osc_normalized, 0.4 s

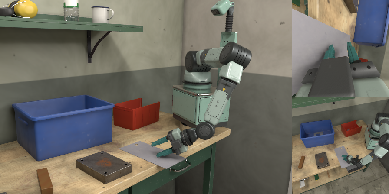R 362 236 34, 72 -52 -46, 38 -27 89, 41. Camera 863 1242 505, -39 -89 -21, -92 40 2

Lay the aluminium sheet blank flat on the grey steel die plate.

[-0.284, 0.169, 0.170, -0.019, -0.026, 0.013, 0.10]
